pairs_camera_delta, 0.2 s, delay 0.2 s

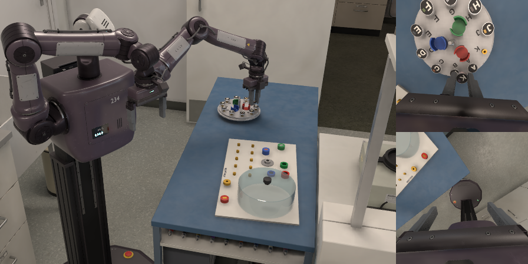R -156 -38 1499, -2 86 51, -71 35 -61, 110. L 253 -138 2172, -1 86 50, 81 -29 51, 24. Base. Camera 1952, 1 -86 -51

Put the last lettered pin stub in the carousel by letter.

R: position x=+0 y=+0 z=+0 rotation rx=+0.0 ry=+0.0 rz=+0.1 | L: position x=+10 y=-21 z=+67 rotation rx=+0.3 ry=-1.2 rz=-1.0 grip=-23 | base forward=+0 left=+0 turn_left=+0.0
